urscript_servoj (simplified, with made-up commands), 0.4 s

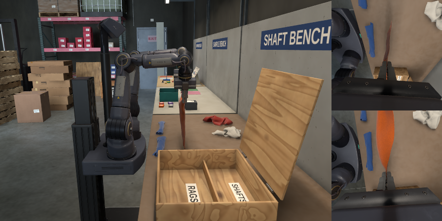R joints -81 40 -96 85 32 96 -101, 401 -107 1105, 0 20 -98, 100 0 0, 2. L joints -42 12 -25 80 5 91 104, 406 106 1133, -2 -34 -94, 100 -7 0, 2. Torso joints 436. Base. Camera 294 -1454 1374, 0 97 -23, 100 -1 -1
right: servoj([-1.4179, 0.6986, -1.6722, 1.4834, 0.5610, 1.6711, -1.7595])
right: rq_move(251)
left: servoj([-0.7295, 0.2081, -0.4290, 1.3914, 0.0910, 1.5828, 1.8124])
left: rq_move(250)
set_torso([0.436])
set_base([0.000, 0.000, 0.0000])

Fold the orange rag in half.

right: servoj([-1.4143, 0.7046, -1.6918, 1.4438, 0.4818, 1.6990, -1.7723])
right: rq_move(255)
left: servoj([-0.7352, 0.1763, -0.4254, 1.4810, 0.1404, 1.4821, 1.8690])
left: rq_move(255)
set_base([0.000, 0.000, 0.0001])
